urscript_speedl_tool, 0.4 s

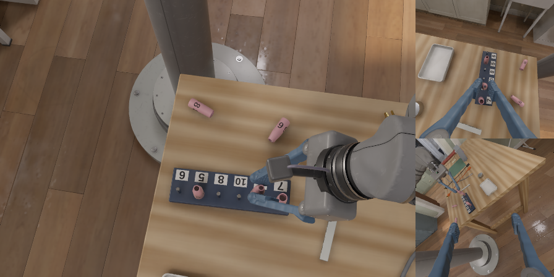R -367 510 95, 74 66 -15, -48 36 -80, 124. L 41 622 127, -54 84 7, 14 0 99, 13. Camera 734, -6 95 31, 100 6 0

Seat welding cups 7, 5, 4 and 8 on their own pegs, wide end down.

speedl(in_tool([0.000, 0.000, 0.000, 0.00, 0.00, 0.00]), a=5) # right
rq_move(0) # right
speedl(in_tool([-0.001, 0.001, 0.002, -0.03, -0.06, 0.03]), a=5) # left
rq_move(239) # left
